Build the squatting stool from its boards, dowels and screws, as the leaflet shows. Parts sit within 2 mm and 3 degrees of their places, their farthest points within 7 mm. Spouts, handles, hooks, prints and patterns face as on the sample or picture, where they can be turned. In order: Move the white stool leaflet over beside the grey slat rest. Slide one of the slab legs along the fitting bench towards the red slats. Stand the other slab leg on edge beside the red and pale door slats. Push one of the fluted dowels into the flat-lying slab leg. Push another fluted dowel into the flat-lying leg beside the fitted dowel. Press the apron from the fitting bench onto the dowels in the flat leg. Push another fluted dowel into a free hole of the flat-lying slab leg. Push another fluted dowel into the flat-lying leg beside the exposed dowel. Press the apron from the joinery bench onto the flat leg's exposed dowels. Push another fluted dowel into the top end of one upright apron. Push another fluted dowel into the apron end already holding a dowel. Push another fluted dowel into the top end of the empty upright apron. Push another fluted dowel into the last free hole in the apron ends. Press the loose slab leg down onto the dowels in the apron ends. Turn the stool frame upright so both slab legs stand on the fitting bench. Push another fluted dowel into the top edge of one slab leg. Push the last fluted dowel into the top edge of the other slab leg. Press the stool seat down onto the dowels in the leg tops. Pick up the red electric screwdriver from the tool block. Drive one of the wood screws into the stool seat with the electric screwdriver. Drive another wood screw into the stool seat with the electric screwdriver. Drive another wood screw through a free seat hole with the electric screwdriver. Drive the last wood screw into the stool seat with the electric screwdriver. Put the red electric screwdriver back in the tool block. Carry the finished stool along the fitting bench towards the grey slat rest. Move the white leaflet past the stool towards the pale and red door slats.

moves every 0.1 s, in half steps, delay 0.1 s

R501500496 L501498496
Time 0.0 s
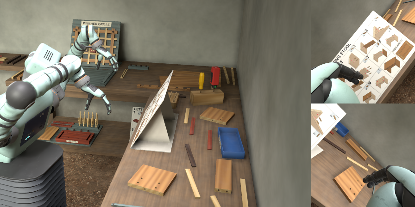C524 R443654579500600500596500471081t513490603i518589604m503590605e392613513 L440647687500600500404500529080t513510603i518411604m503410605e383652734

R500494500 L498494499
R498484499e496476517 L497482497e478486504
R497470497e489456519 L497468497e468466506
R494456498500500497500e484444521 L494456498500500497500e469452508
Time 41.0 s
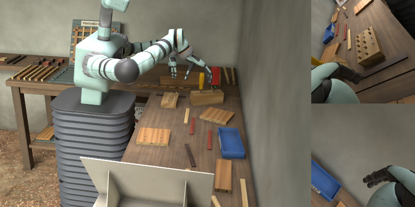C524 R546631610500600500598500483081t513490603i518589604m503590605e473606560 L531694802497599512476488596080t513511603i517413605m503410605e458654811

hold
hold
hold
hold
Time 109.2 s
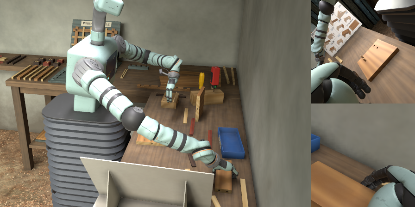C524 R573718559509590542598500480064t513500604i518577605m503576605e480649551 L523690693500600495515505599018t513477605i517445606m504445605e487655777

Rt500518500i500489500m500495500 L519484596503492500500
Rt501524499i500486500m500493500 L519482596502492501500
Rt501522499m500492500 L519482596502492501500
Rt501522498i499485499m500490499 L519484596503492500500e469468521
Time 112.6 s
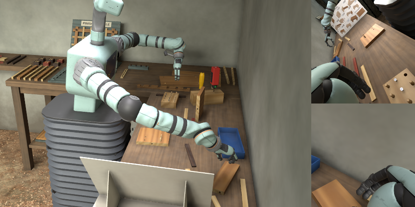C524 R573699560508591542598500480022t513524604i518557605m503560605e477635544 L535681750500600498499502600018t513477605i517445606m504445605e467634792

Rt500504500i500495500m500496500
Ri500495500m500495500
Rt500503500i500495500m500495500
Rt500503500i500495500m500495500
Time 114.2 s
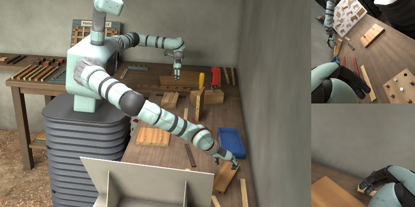C524 R574705557517591539592500460056t513505605i518574605m503574605e479631545 L535681750500600498499502600018t513477605i517445606m504445605e467634792

R498508496500514500500m500510500e517488514
R497502497500508500500
hold
hold
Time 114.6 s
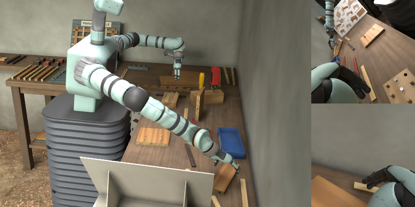C524 R574707557520591537587500452081t513493604i518586605m503586606e482628547 L535681750500600498499502600018t513477605i517445606m504445605e467634792

hold
R497506500
R496518502
R496532502
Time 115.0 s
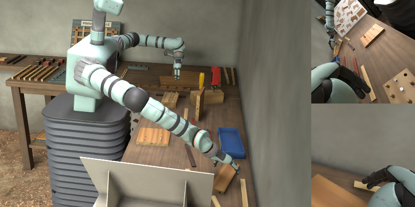C524 R574709556520591537587500451081t513492604i518586605m503587606e482628547 L535681750500600498499502600018t513477605i517445606m504445605e467634792

R499540502501500498500
R497536500
R496522502
R496508502
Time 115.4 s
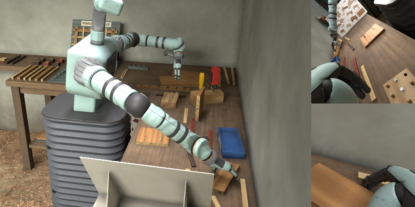C524 R574717557521590538587500452081t513492604i518586605m503587606e484635550 L535681750500600498499502600018t513477605i517445606m504445605e467634792

hold
hold
R497498500t500505501i500499500m500498500
Rt500507501i500496500m500496500
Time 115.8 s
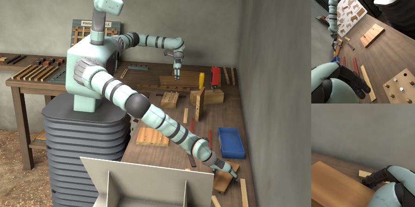C524 R574718557521590537587500452081t513492604i518586605m504586606e484636550 L535681750500600498499502600018t513477605i517445606m504445605e467634792

Rm500496500
Rt500504500i500496500m500495500
Rt500503500i500496500m500495500
Rt500503500i500495500m500495500
Rt500503500i500496500m500495500
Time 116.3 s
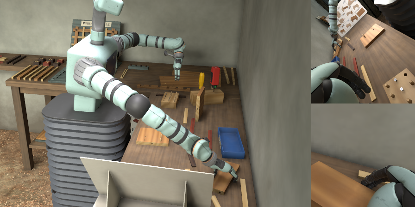C524 R574718557521590537587500451069t513500605i518580606m504582605e484636550 L535681750500600498499502600018t513477605i517445606m504445605e467634792

Rt500503500i500496500m499495500
Rt500498500i500496500m499495500
Ri500501500m500495500
Ri500501500m500495500
Rm500495500
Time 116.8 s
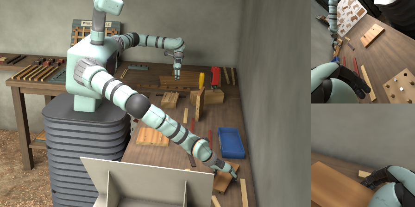C524 R574718557521590537587500451065t513499605i518577605m504576605e484636550 L535681750500600498499502600018t513477605i517445606m504445605e467634792

Rt500503500i500498500m500499500
Rt500512501i499492500m500497500
Rt501520500i499487500m500494499
Rt501521500i500487500m500493499
Rt501521499i500487499m500491499
Ri500487499
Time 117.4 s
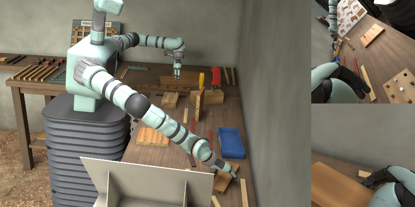C524 R574718557521590537587500451060t513502605i518574605m504574605e484636550 L535681750500600498499502600018t513477605i517445606m504445605e467634792

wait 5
R495498503
hold
hold
hold
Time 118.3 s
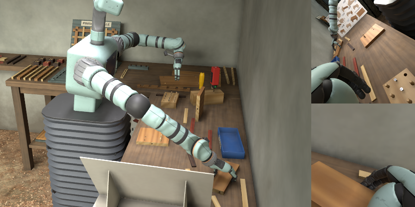C524 R574718557521590537587500452060t513502605i518574605m504574605e484636550 L535681750500600498499502600018t513477605i517445606m504445605e467634792

R496484502
R496468502
R494444500
R493424502497500500500
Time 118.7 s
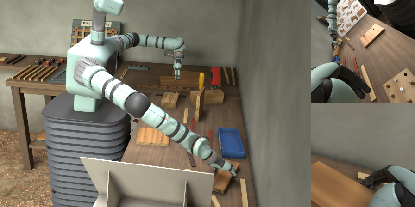C524 R574715557521590537587500451060t513502605i518574605m504574605e483634549 L535681750500600498499502600018t513477605i517445606m504445605e467634792

R491420513493494496500
R489428528488486492500
R488450538484480488500
R487474542479476484500
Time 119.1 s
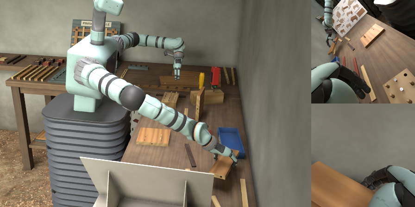C524 R573699559522592533590495456060t513502605i518574605m504574605e479624544 L535681750500600498499502600018t513477605i517445606m504445605e467634792

R487484542478476486500
R486484543478476486500
R486482543479476484500
R487482545479476484500e495510496
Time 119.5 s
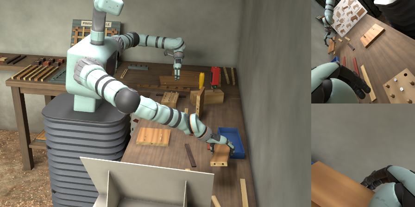C524 R571695569527594521594478475060t513502605i518574605m504574605e474627541 L535681750500600498499502600018t513477605i517445606m504445605e467634792

R489484543479474484500e498508499
R487486542479474484500e500510500
R487484542478476486500e497510500
R486484543476476485500e497512500
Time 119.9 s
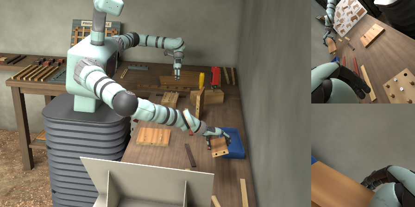C524 R569692578535593512594465498060t513501605i518574605m504574605e473629539 L535681750500600498499502600018t513477605i517445606m504445605e467634792

R484484542478476483500e502508501
R486484543479476484500e503506503
R487484542478474486500
R487484539478476486500
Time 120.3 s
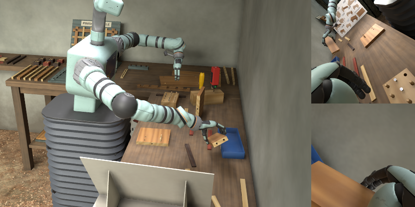C524 R566689588545589503587456522060t513501605i518573605m504574605e472631539 L535681750500600498499502600018t513477605i517445606m504445605e467634792

R487486539481478486500
R488488535484480488500
R490490523487486491500
R494492513491490495500
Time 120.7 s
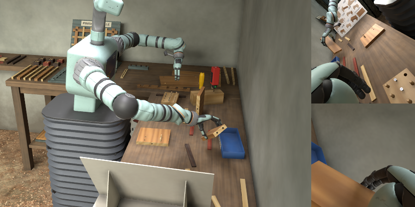C524 R565686596554584497576452544060t513501605i518573605m504574605e473631540 L535681750500600498499502600018t513477605i517445606m504445605e467634792

R495494506
hold
R498496499
hold
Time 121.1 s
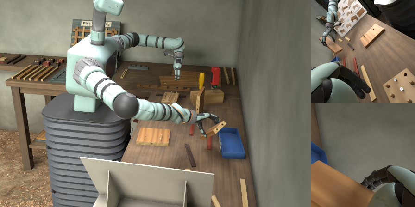C524 R564686598556583496573453549060t513501605i518573605m504574605e473631540 L535681750500600498499502600018t513477605i517445606m504445605e467634792

B499500499
B492503493
B480507481
B466512468
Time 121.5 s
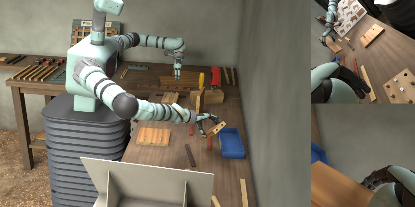C524 R563686597556583496574453548060t513501605i518573605m504574605e471631541 L535681749500600498500502600018t513477605i517445606m504445605e467634792

R486488504500500497500t499521499 B455516459
B449518453
B447519451
B450518454
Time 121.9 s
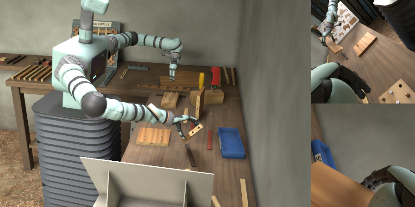C524 R536686591556582489578452539060t512501605i518573605m504574605e438631545 L526681745500600498512502599018t513477605i517445606m504445605e465633796

B457516460
B467512469
B481507482
hold
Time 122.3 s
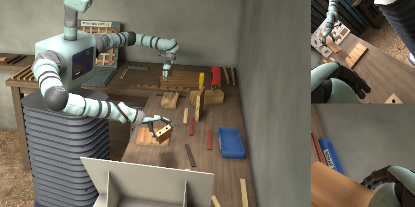C524 R509685588554582483583452529060t512501605i518573605m504574605e407632555 L518681743500600498524502597018t513477605i517445606m504445605e464634800

hold
hold
Rt501521499
hold
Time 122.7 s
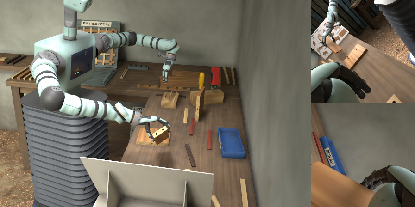C524 R508687587553583482583452528060t512501605i518573605m504574605e404632556 L519681742499600498525502597018t513477605i517445606m504445605e464634800

hold
R496494502
hold
hold
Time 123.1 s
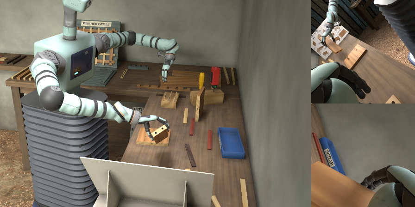C524 R507686588554582482583452528060t512501605i518573605m504574605e404632556 L518681742500600498525502597018t513477605i517445606m504445605e464634800

hold
R495494506497496497500
R495492514493492496500
R496490523486488495500
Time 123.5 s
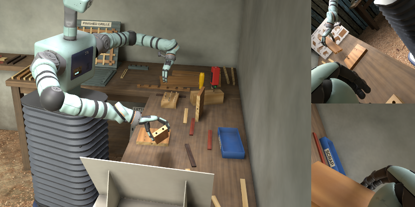C524 R507686588554582482582452530060t512501605i518573605m504574605e404632556 L518681742499600498525502597018t513477605i517445606m504445605e464634800

R498488533481482494500
R499488541477478493500t502521500
R497486543475476492500
R497486543474474490500
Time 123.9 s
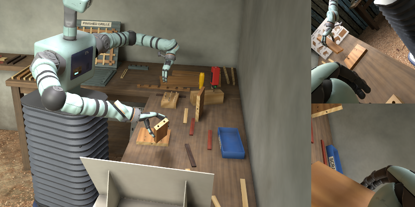C524 R507684595560577478576454547060t512501605i518573605m504574605e406631556 L518681742500600498525502597018t513477605i517445606m504445605e464634800

R497486543474474490500
R497486543475476492500
R497486543475476492500
R497486543474474490500e522482508
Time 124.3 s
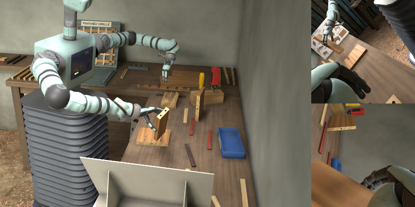C524 R507681605570568476561461569060t514501605i518573605m504574605e409630558 L518681742500600498525502597018t513477605i517445606m504445605e464634800

R496486541474474490500
R497486543475476492500
R499486541475476492500
R496486541475474492500t499521499
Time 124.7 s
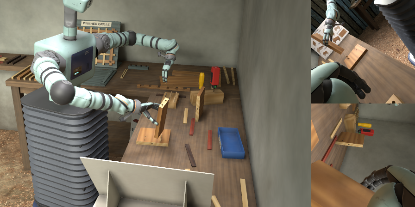C524 R508679615579558478544473586060t514501605i518573605m504574605e414626560 L518681742500600498525502597018t513477605i517445606m504445605e464634800

R496486541475474492500
R497486540474476490500
R497490540475476492500
R498510533480480493500
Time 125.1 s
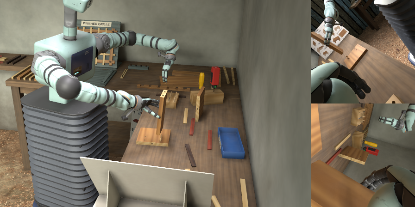C524 R508676624586548484525489596060t513501605i518573605m504574605e419622562 L518681742500600498525502597018t513477605i517445606m504445605e464634800

R499530526484484494500
R497534513
R496528502e508520507
R496514499500500500500e505510504
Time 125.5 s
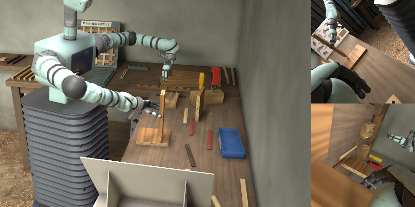C524 R508682630590543488513500599060t513501605i518573605m504574605e423624565 L518681742499600498525502597018t513477605i517445606m504445605e464634800

R497500500
hold
hold
hold
hold
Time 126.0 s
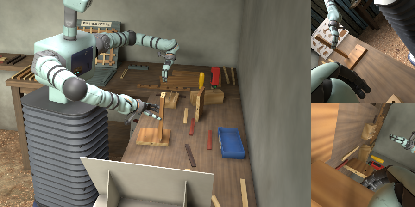C524 R508684630590543488513500599060t513501605i518573605m504574605e424626566 L518681742500600498525502597018t513477605i517445606m504445605e464634800

R497496497
R498496496
Rt498521499
hold
hold
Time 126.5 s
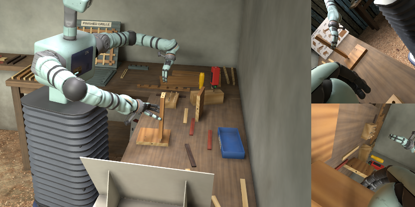C524 R508684630590543488513500599060t513501605i518573605m504574605e423626565 L518681742500600498525502597018t513477605i517445606m504445605e464634800

R494498500500500497500
R494500500498498496500
R494502500498498496500
R496502502498500496500
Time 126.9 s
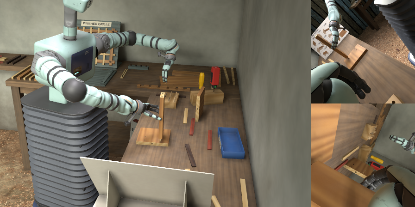C524 R508684630590541489512501599060t512501605i518573605m504574605e423627565 L518681742500600498525502597018t513477605i517445606m504445605e464634800

R496500502500500497500
hold
hold
hold
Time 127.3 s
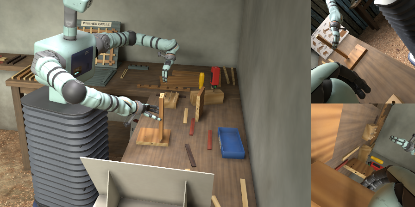C524 R508685630591540489512501599060t512501605i518573605m504574605e423628565 L518681742500600498525502597018t513477605i517445606m504445605e464634800

R497498500501500498500
R497498500504500498500
R497498500t501521499i500488500
R497500500
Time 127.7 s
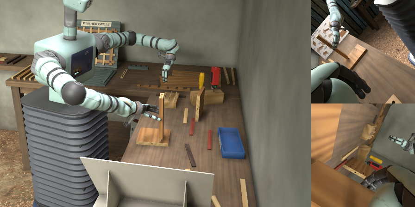C524 R508685630591540490512499599060t512501605i518573605m504574605e422630565 L518681742500600498525502597018t513477605i517445606m504445605e464634800

R499500502
R500498500
R500498500
R497500500
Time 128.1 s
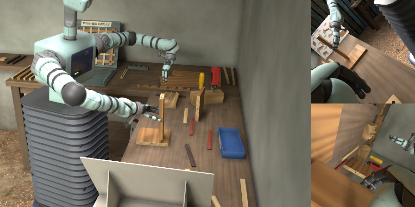C524 R508686630591540490512499599060t513501605i518573605m504574605e422631565 L518681742500600498525502597018t513477605i517445606m504445605e464634800

R497502500
R497504500
hold
R498500499
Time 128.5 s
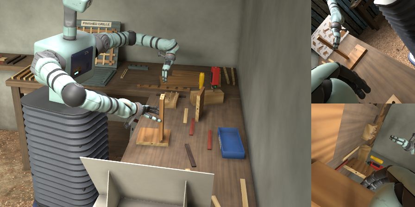C524 R508687631591539489512499599060t511501605i518573605m504574605e422632565 L518681742500600498525502597018t513477605i517445606m504445605e464634800

R498500499
hold
R498496499
Rt503521499
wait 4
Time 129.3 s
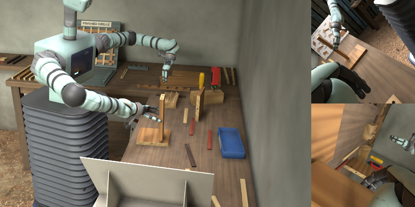C524 R508687630591540489512499599060t512501604i518573606m504574605e422632565 L518681742500600498525502597018t513477605i517445606m504445605e464634800

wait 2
Rt502520500i499488500
Rt501509501i500494500m500496500
R497500500t500499500i501500500m500501500
Ri500501500
Rt500499500i500502500m500502500
Rt500499500i500502500m500502500
Rt500497500i500504500m500504500
Rt501493500i500510500m500510500
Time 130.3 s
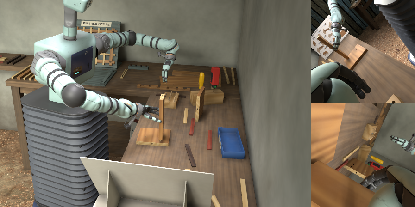C524 R508687630591539490512499599065t512498604i518575606m504576605e422632565 L518681742500600498525502597018t513477605i517445606m504445605e464634800

Rt501495500
Rt501498500m500506500
hold
hold
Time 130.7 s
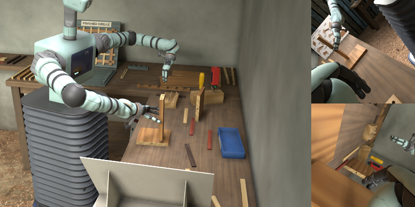C524 R508687631591539490512499599079t513493604i518585606m504585605e422632565 L518681742500600498525502597018t513477605i517445606m504445605e464634800

hold
R493492499
R483482501t500501500i499501500m500499500
R469464505502500501500t500507500i499496500m500494500
R455446506502500504500t500512500i500490500m500488500
R459434507502502513500t500512500m500488500
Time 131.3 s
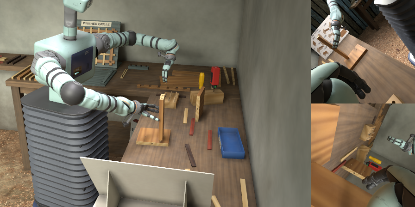C524 R505683631591540490512498599076t513495604i518584606m504584605e421628564 L518681742499600498525502597018t513477605i517445606m504445605e464634800

R478432507507502525500t500511500m500488500
R495438506509500532500t500506500i500494499m500495500
R502444507509500535500t500502500i500501500m500499500
R505444504511500536500t500507500i500497500m500499500
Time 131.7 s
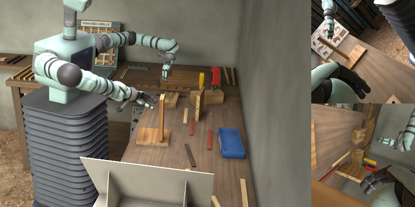C524 R499670633583555491513496599051t513509605i518574606m504570605e420608565 L518681742500600498525502597018t513477605i517445606m504445605e464634800

R505442504511500536500t500502500m500498500
R503444505509502535500
R503444505508502536500i500496500
R507450504510502538500t500502500i500499500
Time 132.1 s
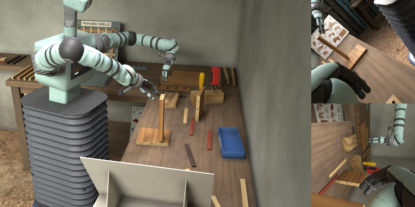C524 R500659634565576496515492599046t513512605i518572606m504569605e422587574 L518681742500600498525502597018t513477605i517445606m504445605e464634800

R512458505509502535500t500510499i500494500m500497500
R516470503509500535500t500499500i500498500m500499500e525474551
R523484501509500535500
R527494500509502535500m500501500
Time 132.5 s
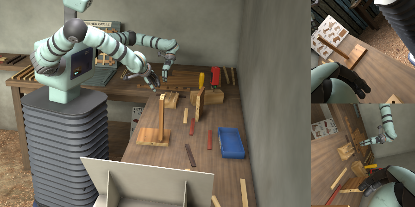C524 R502651635542591501519490598038t513517604i518567606m504567605e425574587 L518681742500600498525502597018t513477605i517445606m504445605e464634800

R528500501509502535500
R527502502511500533500e549538529
R526502501509500529500e545550518
R518502500507502522500e535544512
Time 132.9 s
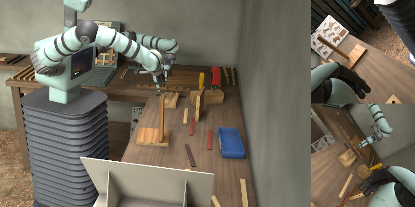C524 R508651636516598508522488597044t513511605i518568606m504567605e435579595 L518681742500600498525502597018t513477605i517445606m504445605e464634800

R510500501505502515500e525534508
R503496500503500508500
hold
hold
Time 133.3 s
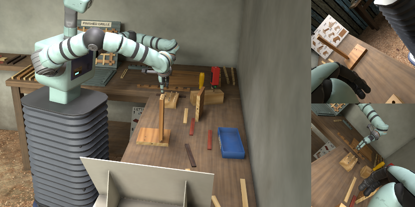C524 R512652636502599512525488596044t513511605i518568606m504567605e440586597 L518681742500600498525502597018t513477605i517445606m504445605e464634800

hold
hold
hold
R498498499
hold
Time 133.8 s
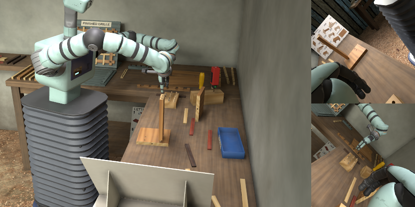C524 R511652636503599512525488596044t513511605i518568606m504567605e440586597 L518681742500600498525502597018t513477605i517445606m504445605e464634800

R497498497
hold
hold
R497498500
R496506499
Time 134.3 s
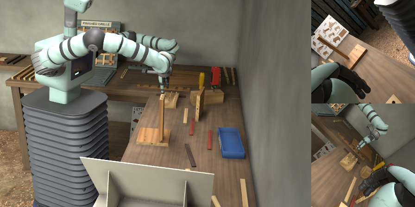C524 R512652636503599512525488596044t513511605i518568606m504567605e440586597 L518681742500600498525502597018t513477605i517445606m504445605e464634800

R494516500498500499500
R496520499
R494520498
R495518496
